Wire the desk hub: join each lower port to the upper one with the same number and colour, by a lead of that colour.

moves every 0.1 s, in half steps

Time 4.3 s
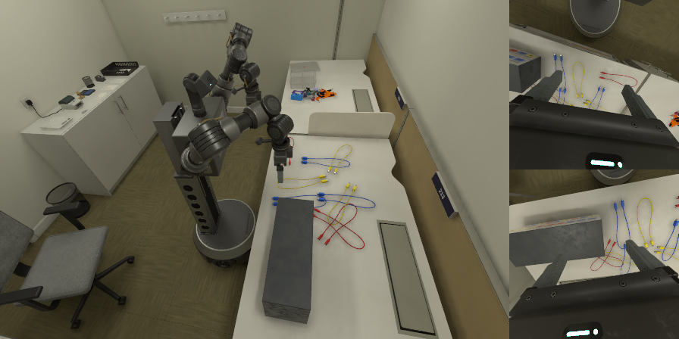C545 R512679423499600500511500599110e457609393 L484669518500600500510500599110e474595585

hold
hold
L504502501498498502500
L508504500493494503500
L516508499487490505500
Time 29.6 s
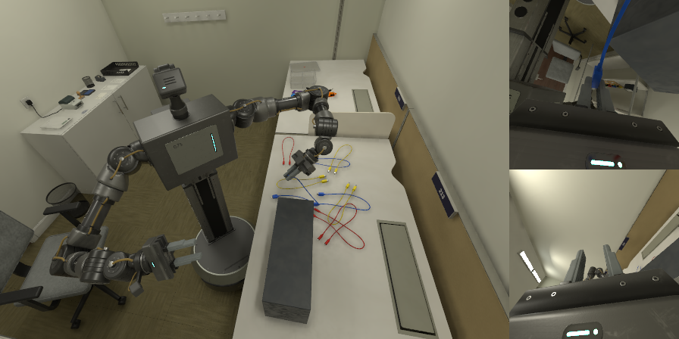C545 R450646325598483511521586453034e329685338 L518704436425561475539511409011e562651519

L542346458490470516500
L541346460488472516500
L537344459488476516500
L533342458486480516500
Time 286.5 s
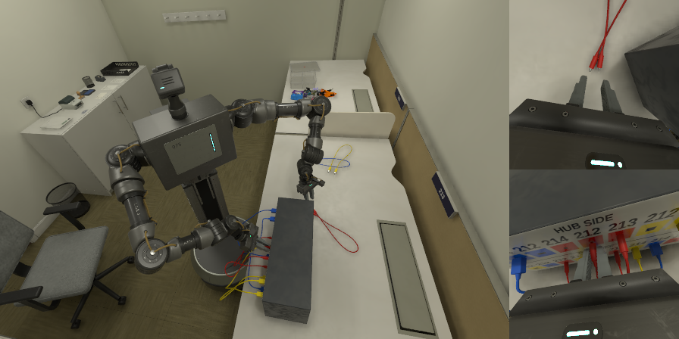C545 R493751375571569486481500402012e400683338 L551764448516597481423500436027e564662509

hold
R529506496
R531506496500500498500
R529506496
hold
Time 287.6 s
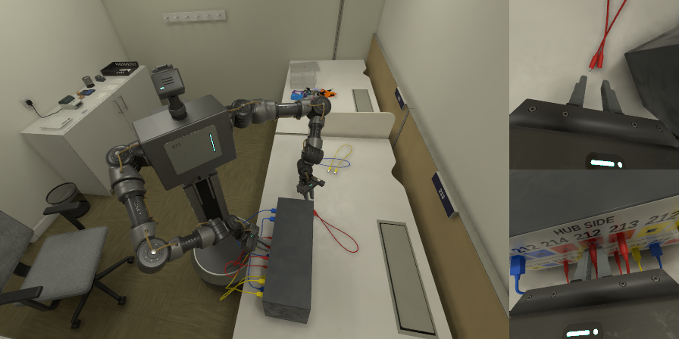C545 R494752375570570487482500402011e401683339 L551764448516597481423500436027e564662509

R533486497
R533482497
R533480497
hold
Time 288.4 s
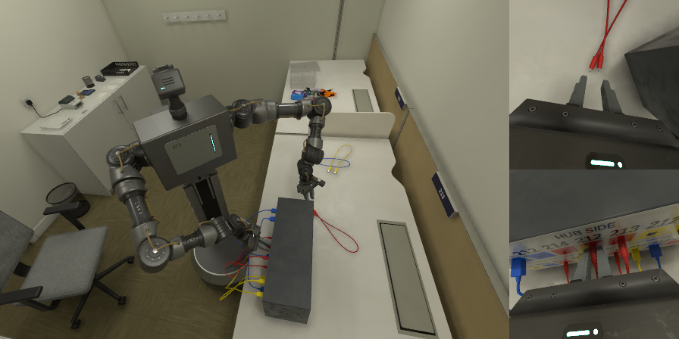C545 R495751375568572487482500402012e403682339 L552764448516597481423500436027e564662509

hold
hold
R520482500500502490523
R508482502
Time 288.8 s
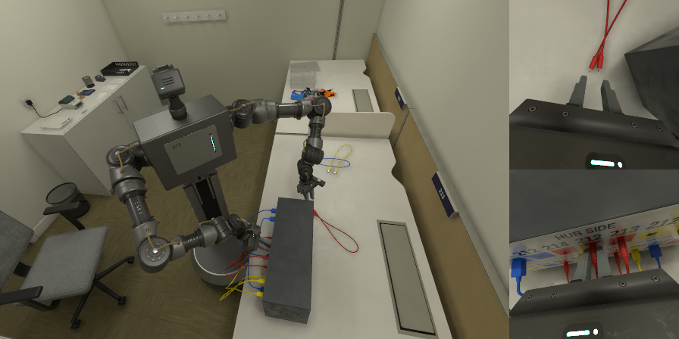C545 R495751375568573487482500402012e403682339 L552764448516597481423500436027e564662509

R505482503
hold
R500496500 L498500500
hold
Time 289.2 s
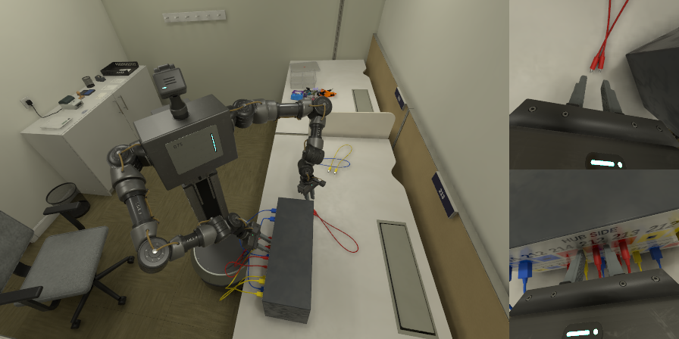C545 R495749375570570487481500402035e402682338 L552764448515597481423499436027e564662509

hold
hold
hold
hold
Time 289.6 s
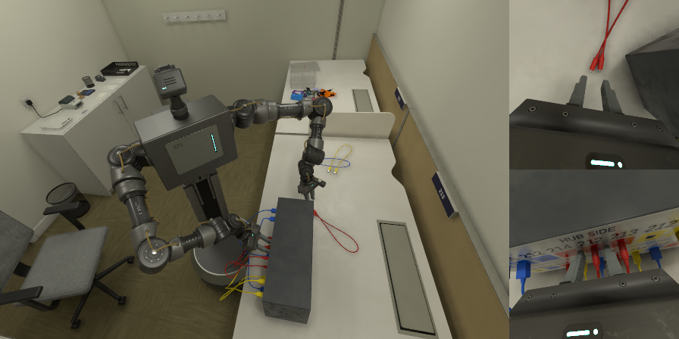C545 R495749375571570487481500402035e401682338 L552765448515597481423499436027e564662509

hold
R489488502 L503514503507502506500
R476476505 L509530506516506512500
R460462508 L513546507525508518500
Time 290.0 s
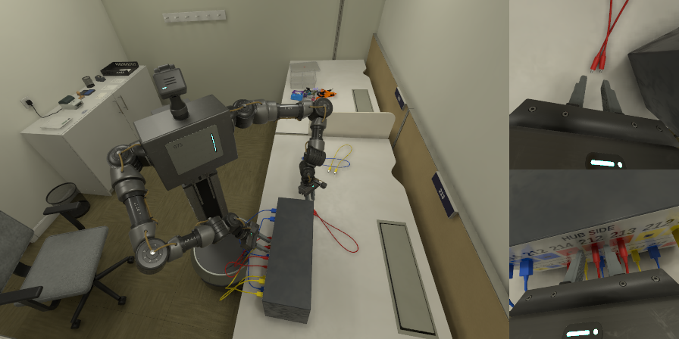C545 R494748375571569487481500402035e400681337 L553766448513598483423499436027e565663506

R447458509 L515554507527510518500
R439458509 L511554504523506515500
R440462512 L507548504514504509500
R449472510 L502538502507502506500
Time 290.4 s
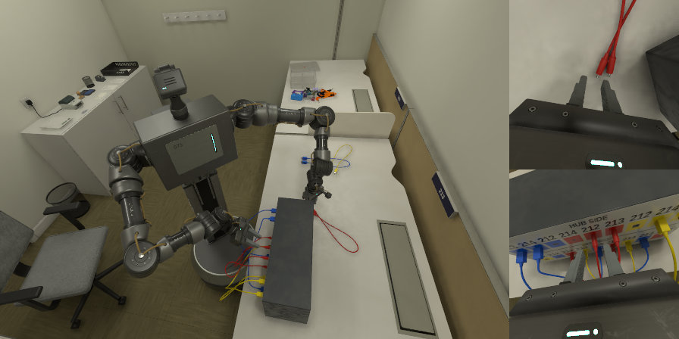C545 R483739377571569487481501402035e394677333 L555777449501600499420500441027e565668496

R461480508 L502532502
R478490506 L502520500
L500508500
hold
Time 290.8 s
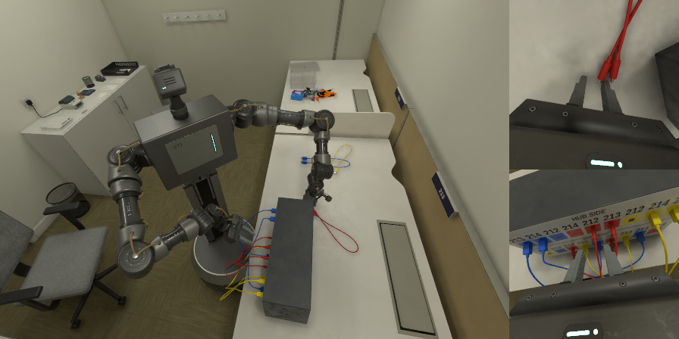C545 R478736378571569487481500402035e392675332 L556782449500600500419500441027e565671494

R500500500
hold
L504500501500508500500
L514500503500520500500
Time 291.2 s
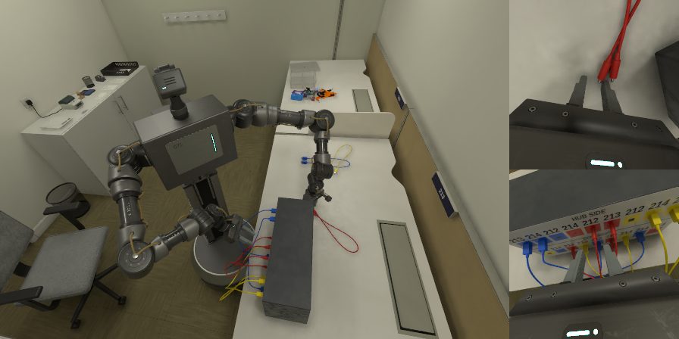C545 R478736378571569487481500402035e392675332 L556782449500600500418500442027e565670494

L523500505500534500500
L531500507498542500500
L533498507498546500500
L536498506500548500500
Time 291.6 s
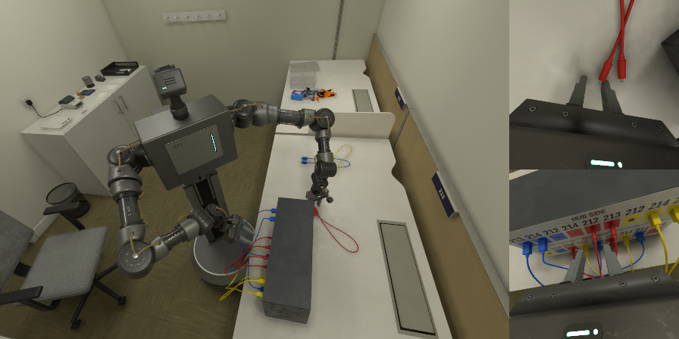C545 R478736378571569487481500402035e392675332 L562782451500600499405500468027e565669495

L528484502500540498500
L516460499498524500500e505470513
L502438500488514498500e503458544
L492430498474512497500
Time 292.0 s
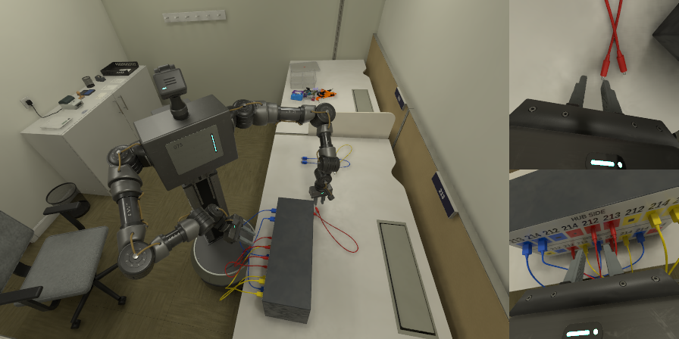C545 R478737378571570487481500402035e392675332 L565775450500600497401500484027e566664498

L486434499466514495500
L486446497466512497500
L490464498476508497500
L496482499486504499500
